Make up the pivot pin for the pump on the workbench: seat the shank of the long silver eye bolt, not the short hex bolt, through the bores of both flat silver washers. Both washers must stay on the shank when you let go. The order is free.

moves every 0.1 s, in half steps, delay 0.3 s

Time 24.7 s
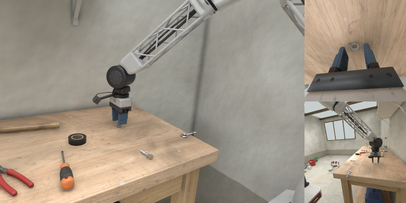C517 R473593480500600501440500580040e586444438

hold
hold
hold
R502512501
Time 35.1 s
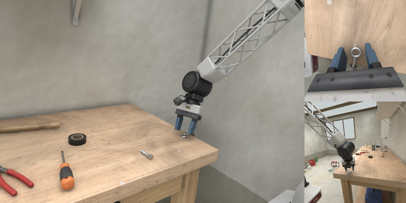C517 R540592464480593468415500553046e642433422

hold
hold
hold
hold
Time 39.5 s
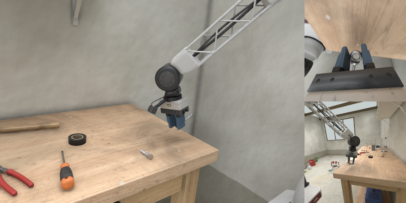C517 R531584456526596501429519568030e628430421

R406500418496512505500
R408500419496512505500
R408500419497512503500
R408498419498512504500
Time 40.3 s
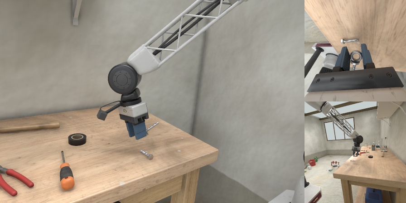C517 R494582422526597496442519579030e603436416

R435512443493514521500
R458522465491514537500
R474530480490514550500
R481534488491514553500
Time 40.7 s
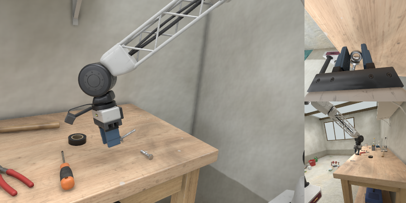C517 R475582406522597493449518584030e590441411

R486532492493512549500
R489526495494510541500
R493522497497508529500
R496518500497506518500
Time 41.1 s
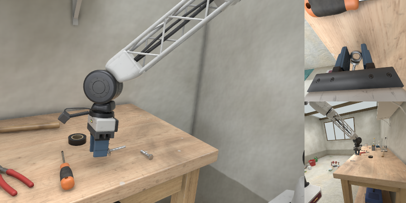C517 R468588399491599486453508588030e594440410

R499516502499502508500
R501514503
R500510500
R500504500
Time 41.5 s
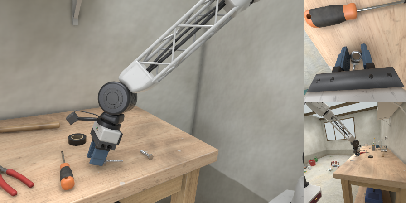C517 R466593398470594484458501591030e598441410

hold
hold
R500500500500500500522
hold
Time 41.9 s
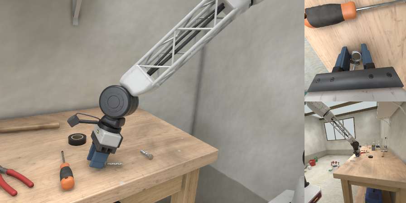C517 R466595398469594484458501591030e597442410

hold
hold
hold
hold
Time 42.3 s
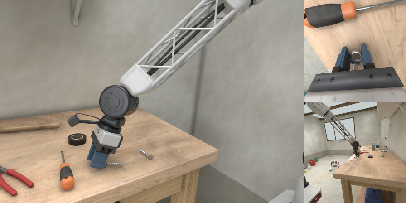C517 R466595398469594484458501591031e597442410

R502492501
R504478502
R510450506
R521420511
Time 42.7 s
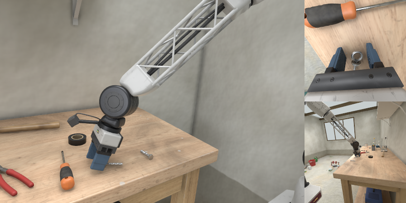C517 R466595398469594484458501591052e597442410

R531400515
R538396518
R536412517
R525438513
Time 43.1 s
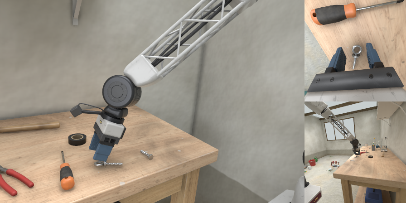C517 R469585400469594484458501591052e604438410

R514468508
hold
hold
hold
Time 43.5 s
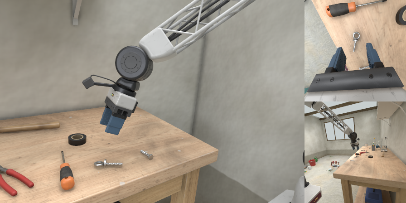C517 R476567403468594484458501591052e620431411

hold
hold
hold
hold
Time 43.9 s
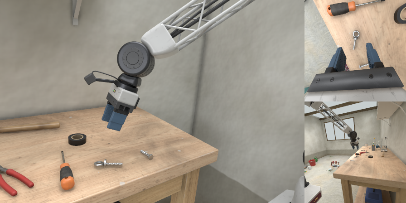C517 R476565403469594484458501591052e622431411

hold
hold
hold
hold
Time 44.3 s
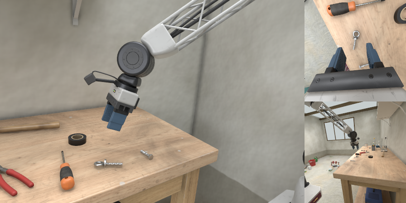C517 R476566403469594484458501591052e621431411

hold
hold
hold
hold
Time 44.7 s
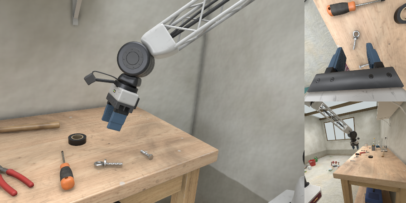C517 R476566403469594484458501591052e621431411

done
